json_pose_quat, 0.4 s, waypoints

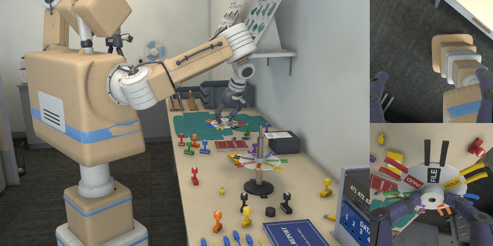R 485 -165 236, 6 42 -91, -99 14 0, 28, tips 0 -21 145, 0 23 146. L 265 249 412, 0 0 -100, 0 -100 0, 126, tips 0 75 146, 0 -74 147. Base. Camera -501 -1069 635, 62 72 -29, 75 -66 -3
{"right": {"position": [0.485, -0.165, 0.236], "rotation": [0.166, -0.639, 0.738, 0.141], "gripper": 0.028, "thumb": [0.000, -0.021, 0.145], "index": [0.000, 0.023, 0.146]}, "left": {"position": [0.265, 0.249, 0.412], "rotation": [0.000, -1.000, 0.000, 0.001], "gripper": 0.126, "thumb": [0.000, 0.075, 0.146], "index": [0.000, -0.074, 0.147]}, "base": [0.000, 0.000, 0.000]}

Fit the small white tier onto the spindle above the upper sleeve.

{"right": {"position": [0.484, -0.237, 0.290], "rotation": [0.165, -0.639, 0.738, 0.141], "gripper": 0.013, "thumb": [0.000, -0.004, 0.139], "index": [0.000, -0.005, 0.134]}, "left": {"position": [0.266, 0.250, 0.412], "rotation": [0.001, -1.000, 0.000, 0.001]}}
